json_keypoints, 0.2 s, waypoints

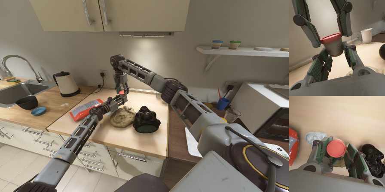R 734 -251 1082, 0 -2 -100, -82 -57 1, 57. L 733 -245 1025, 36 -93 0, -93 -36 1, 41. Camera 104 -50 1467, 70 -45 -55, -53 -85 0
{"right": {"points": [734.1, -249.1, 1201.8, 766.1, -229.1, 1081.6, 702.8, -273.0, 1082.1]}, "left": {"points": [689.4, -133.7, 1025.5, 704.6, -256.6, 1025.5, 761.8, -234.2, 1025.1]}}

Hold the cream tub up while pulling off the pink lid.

{"right": {"points": [734.6, -248.0, 1212.1, 763.1, -230.2, 1092.1, 708.0, -268.6, 1092.1]}, "left": {"points": [688.6, -134.6, 1025.2, 707.5, -255.9, 1025.0, 756.0, -237.2, 1024.9]}}
